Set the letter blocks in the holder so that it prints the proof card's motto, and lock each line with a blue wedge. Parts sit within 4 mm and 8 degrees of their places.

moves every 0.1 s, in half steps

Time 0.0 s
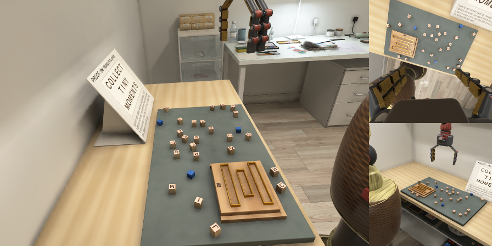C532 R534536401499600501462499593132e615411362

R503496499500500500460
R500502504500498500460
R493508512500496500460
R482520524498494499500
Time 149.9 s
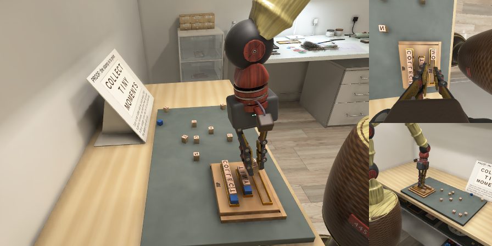C532 R539592351516599501599484505015e596444350

R521502500501516489500
hold
Re489496499
hold
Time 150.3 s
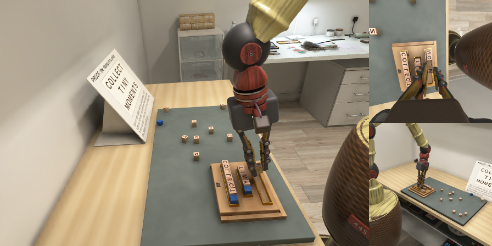C532 R540593351519598501598481501015e595445350

hold
R501510510
R499522518
R502522517
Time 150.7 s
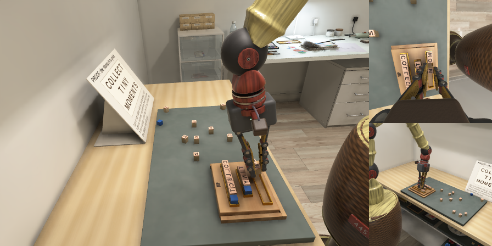C532 R540596354519598500598481501015e593446351

R501514510
R503508504
R504508500501500503500
R506506501500500512500
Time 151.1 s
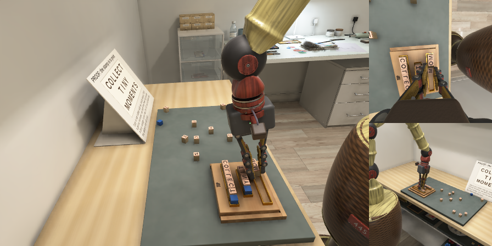C532 R540599354518598501598482501015e591447351

R508506502500500521500
R507502504498500524500
R507500504498500524500
R505500503500500516500
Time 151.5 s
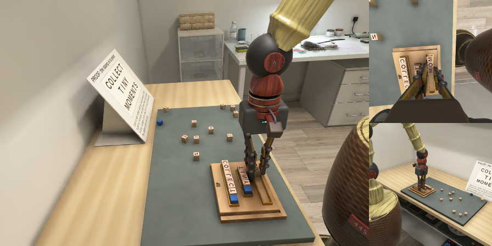C532 R542600355501600500600499501015e599444352

R503500504501500510500
hold
R502498501
R502498501
hold
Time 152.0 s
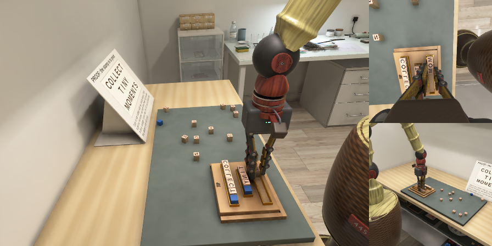C532 R542600355499600500600501501015e601444352

R502498501500500500510
R502498501500500500508
hold
hold
hold
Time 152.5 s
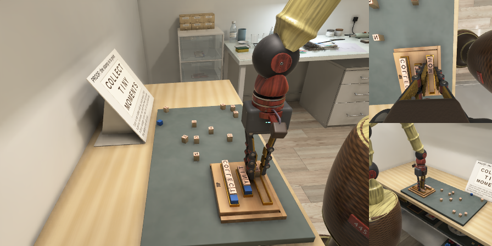C532 R542600356499600500600501501021e600444352

hold
R502494501
R502476501
R501460503500500500505
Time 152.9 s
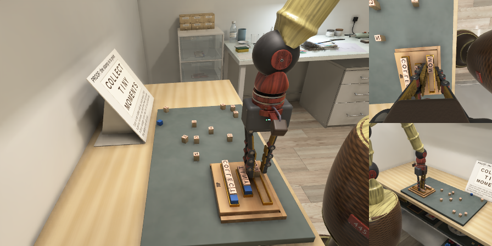C532 R541597356499600500600501501023e602443352

R492464510499504502500
R480480523500510500500
R462490541500516500500
R444490556500522500500
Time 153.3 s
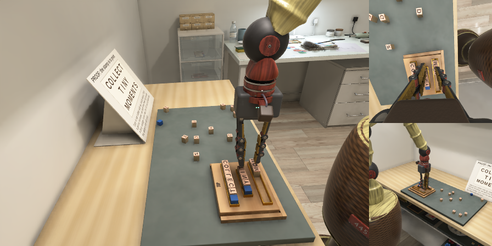C532 R536593362499600500600501493028e602442353

R428488573500530500500
R420488584500534500500
R415494588500536500500
R414500590502536501500
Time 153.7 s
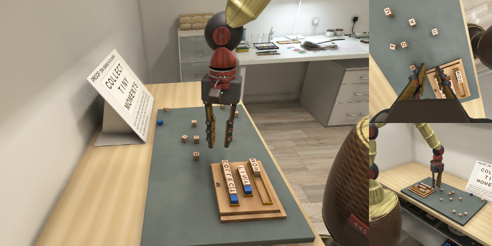C532 R519592379500600499595500469028e592447361

R415510588502536501500
R416516586502536501500
R426520576502532501500
R437518566504526502500
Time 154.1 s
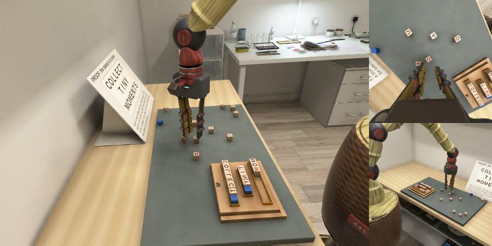C532 R502596397500600499585499447028e578457371

R454514546504520502500
R470508529503514504500
R486502513
hold
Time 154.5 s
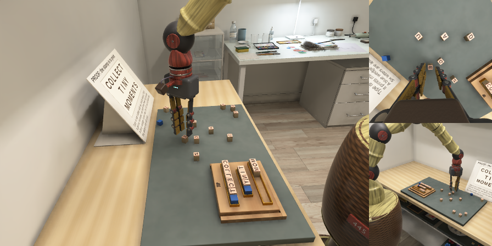C532 R496598402499600500580501440028e573462375

hold
hold
R503504499500498500500
R503512499
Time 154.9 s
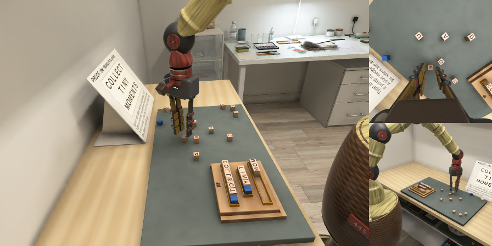C532 R496599402499600500580501441028e572462375

R503522499500498500500
R503526499
R503522499
R503512499
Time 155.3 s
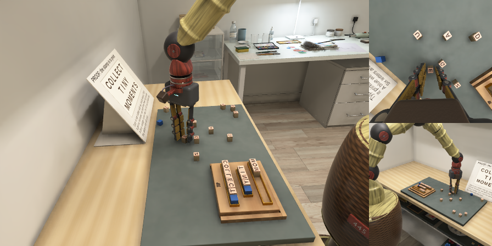C532 R496605402499600500581501441028e570465376

hold
hold
R503496499500500500472
hold
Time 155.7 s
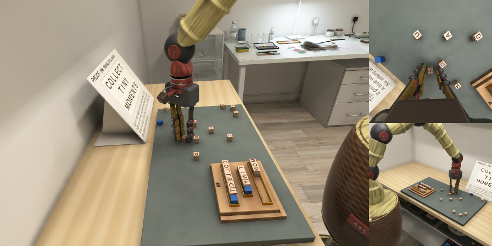C532 R496605402499600500581501441028e570465376

hold
hold
hold
hold
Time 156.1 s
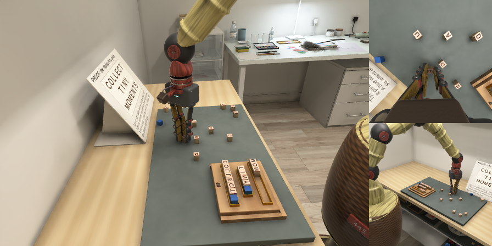C532 R496605402499600500581501441015e570465376

hold
R501496498
hold
hold
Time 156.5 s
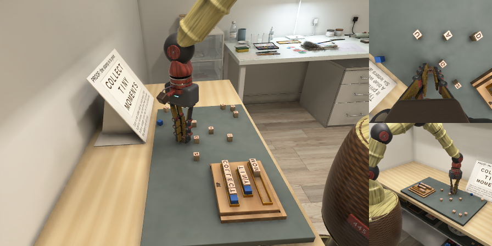C532 R496605402499600500581501441015e570465376

hold
hold
R503470499
R504450497
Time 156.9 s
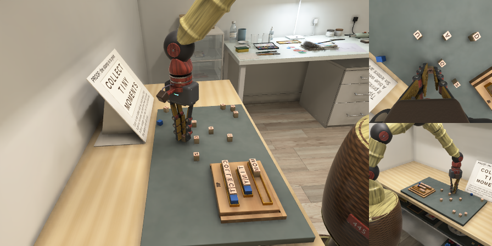C532 R496602402499600500581501441014e571465375

R510450490502496501500
R522474476500492500500
R534482459500486500500
R547478444500482500500
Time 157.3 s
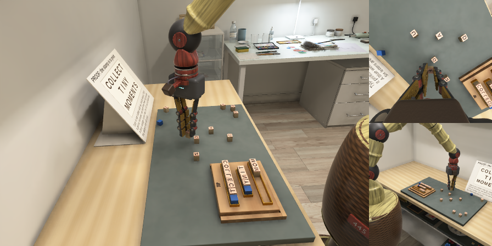C532 R501596396499600501585502447014e576459372

R560470428500476500500
R570468418498472499500
R572474414498470499500
R572482414499470497500
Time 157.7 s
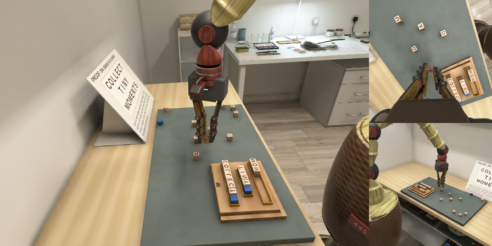C532 R515591379498600501594502465014e587449363

R573490412498472492500
R573494412495472488500
R573498412494470485500
R572502414497470485500
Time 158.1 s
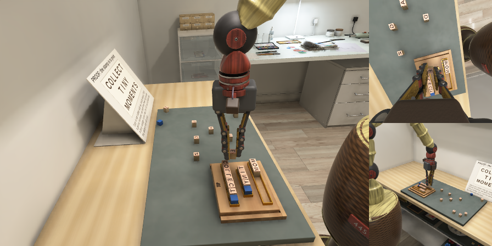C532 R529591361505600500599495486014e595445355

R565504424497474485500
R556506435497478485500
R542504452497484485500
R529504468499490486500
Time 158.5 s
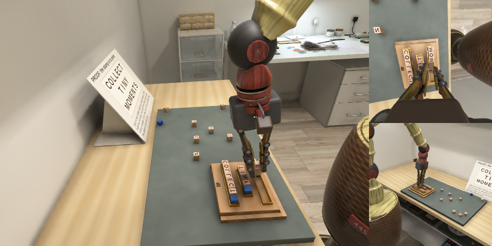C532 R540592349516599501599484500014e597444349

R513502484499496490500
hold
hold
hold
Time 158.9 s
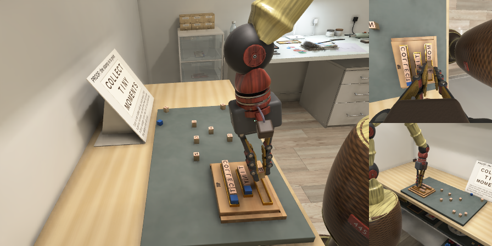C532 R540593348519598500598481501014e595445348

R501510510
R502520517
R503522515
R501514510
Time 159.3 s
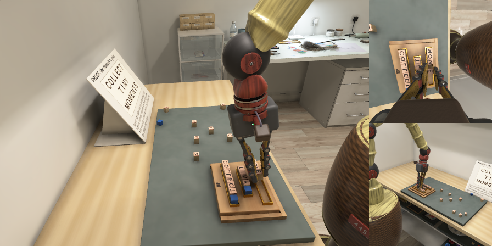C532 R540597350519598500598481501014e592446349

R503508504
R504506502501500503500
R506506501500500512500
R508506502500500521500
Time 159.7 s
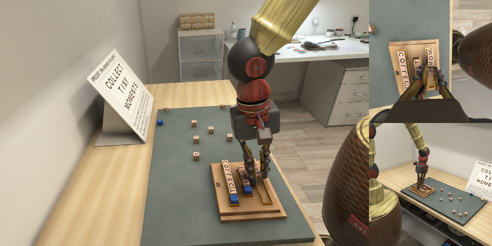C532 R541599351514599500599486501014e593447350

R508504502500500525500
R507500504499500522500
R504500505500500516500
R504500505500500509500
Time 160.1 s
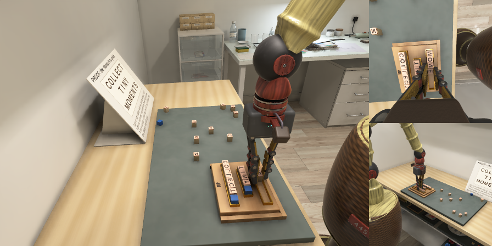C532 R542600351500600500600500501014e600444350

hold
hold
R502498501500500500500
hold
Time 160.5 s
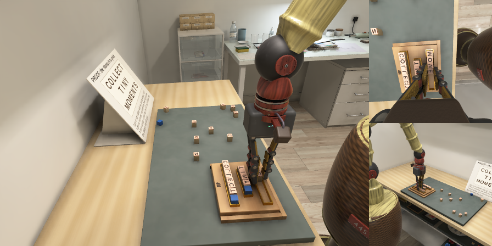C532 R542600352499600500600501501014e601444350

R502498501500500500510
R502498501500500500508
hold
hold
hold
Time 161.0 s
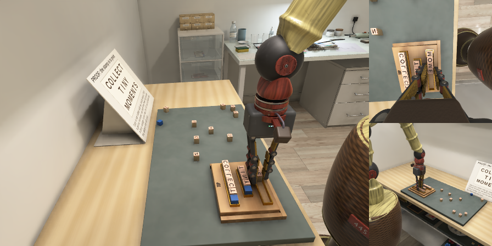C532 R542600352499600500600501501022e601444350

hold
R502486501
R502468501
R498460504500494500509
